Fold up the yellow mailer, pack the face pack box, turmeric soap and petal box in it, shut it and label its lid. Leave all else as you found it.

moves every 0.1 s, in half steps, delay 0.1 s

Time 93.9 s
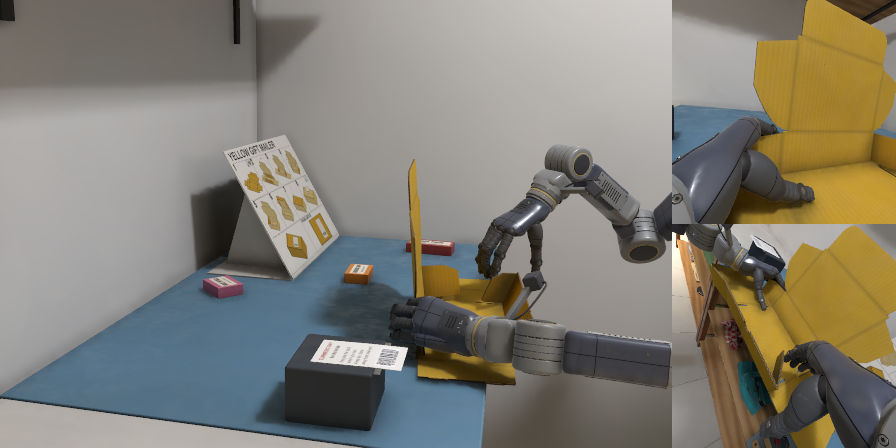C511 R581583575494600497411493455090t515495624i522600625m504599626r487600622l472599605e659577625 L534597525484551584588546489064t527498626i521426625m504413625r488415622l473413609e634590447

R514476544497494507500i499500500
R534502554493492511500
R557520561486490518500
R572526563483488525500
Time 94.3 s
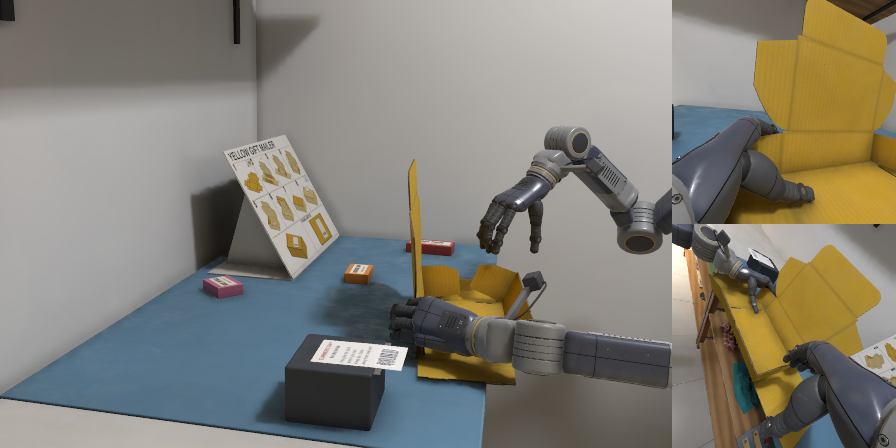C511 R587579585487599493414485450089t515495624i521599625m504599626r487600622l472599605e672584626 L534597525484551584588545489064t527498626i521426625m504413625r488415622l473413609e634591446

R567524557485490524500
R553520547489492520500
R528512526493496509500
R505506507
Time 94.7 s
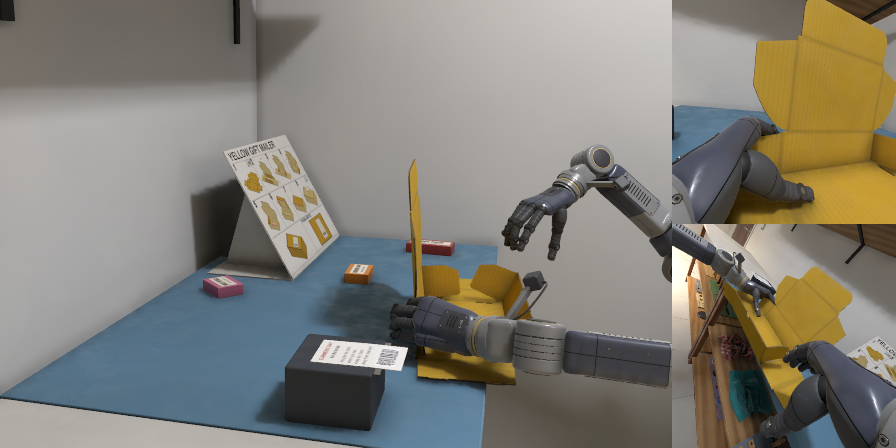C511 R600583596471594481422466448089t515495624i521599625m504599626r487600622l472599605e689595615 L534597525484551584588546489063t527498626i521426625m504413625r488415622l473413609e634591446

hold
R496504501
R492502501502502498500
R468500503502516488500
